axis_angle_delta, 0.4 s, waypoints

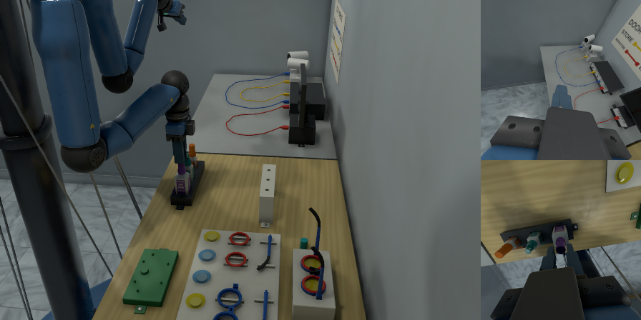R 286 -10 149, 0 -1 -100, -29 -96 1, 23. L 353 571 421, 50 65 -58, 80 -61 0, 0. Base. Camera 249 -1133 766, 16 85 -49, 98 -19 0

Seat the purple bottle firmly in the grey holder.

right position: 0.0 0.0 0.0; rotation: 0.45 0.87 0.20 0.1; gripper: 5.4
left position: 0.0 0.0 -0.1
base: 0.0 0.0 0.0
